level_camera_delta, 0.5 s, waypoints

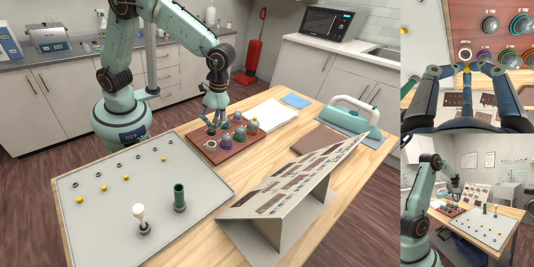R 67 446 583, -1 100 0, 99 1 12, 10, tips 0 -13 144, 11 6 144, -11 6 144. Base. Camera 588, 2 65 76, 100 -4 0

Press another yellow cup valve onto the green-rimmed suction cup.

R609507551500500499490t500517490i480490487m522486483
